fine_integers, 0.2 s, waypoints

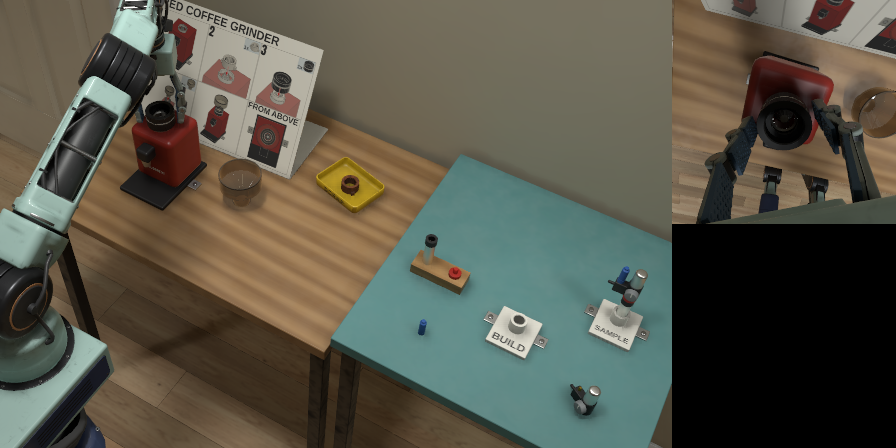R 636 214 963, 0 -1 -100, 51 -86 1, 72. Base. Camera -372 -720 2177, 58 29 -76, 49 -87 4
63638,21356,96320,30249,8208,-2,7240,0,0,0

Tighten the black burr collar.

63663,21328,96302,30244,8229,-4,3241,3,4,0
